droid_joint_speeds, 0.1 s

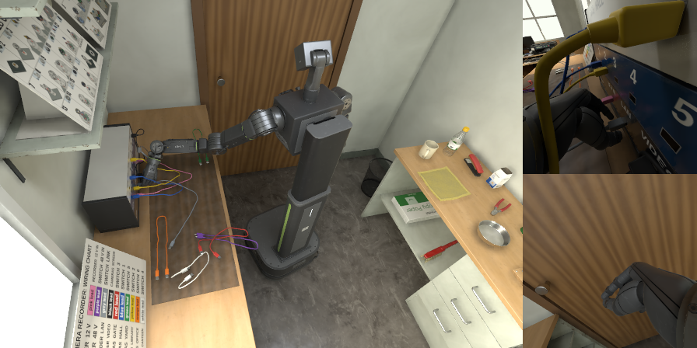R joints -8 12 2 128 21 -51 75, 500 -180 201, 56 74 -37, 76 -64 -11, 0, tips 10 36 103, 17 43 105, 5 36 58, -8 35 51, -18 33 46. L joints 36 23 65 53 -71 -70 120, 310 742 61, 13 53 -84, 96 -27 -3, 12, tips 13 -22 104, 13 -57 105, 5 -36 60, -9 -34 52, -18 -33 49. Torso joints 809. Base. Camera -759 769 1282, 53 -37 -76, -49 -87 8

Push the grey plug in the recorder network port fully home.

[0.00, 0.00, 0.00, 0.00, 0.00, 0.00, 0.00, 1.00, 0.000, 0.000, 0.000, 0.000, 0.000, 0.000, 0.000, 0.000, 0.000, 0.000, 0.000, 0.000, 0.000, 0.000, 0.000, -0.21, -0.28, -0.04, 0.38, -0.06, 0.13, 0.22, 0.85, -0.001, 0.008, 0.010, 0.000, 0.000, 0.000, 0.000, 0.001, 0.017, 0.000, -0.012, 0.004, 0.000, 0.000, 0.000, 0.000, 0.000, 0.000, 0.00]
